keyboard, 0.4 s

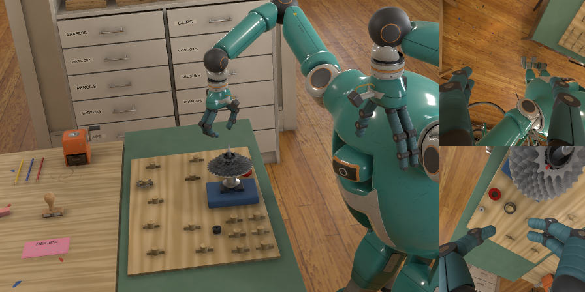R -62 920 1814, 0 100 1, -71 0 -71, 48, tips 0 -34 133, 12 31 131, -12 31 131. L 269 622 1127, 0 100 0, -42 0 91, 126, tips 0 75 145, 12 -74 147, -12 -74 147. Base. Camera 1092, -3 47 88, 100 7 0

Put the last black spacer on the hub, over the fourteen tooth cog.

R> a1 f44 w8 e34 x3 thumb 0 0 -2 index 0 -2 0 middle 0 -2 0
